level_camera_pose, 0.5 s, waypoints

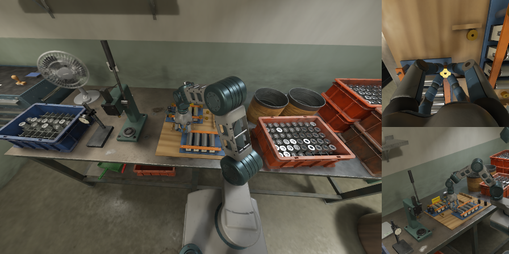R -43 644 516, 0 100 0, 80 0 59, 18, tips 0 -18 157, 18 0 157, 0 19 157, -19 0 157. Base. Head 4 50. Camera 1543, 0 77 64, 100 0 0
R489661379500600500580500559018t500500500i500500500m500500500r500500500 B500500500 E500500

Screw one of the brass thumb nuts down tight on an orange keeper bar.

R489661379500600500587500450003t500514493i479500488m500478488r523500487
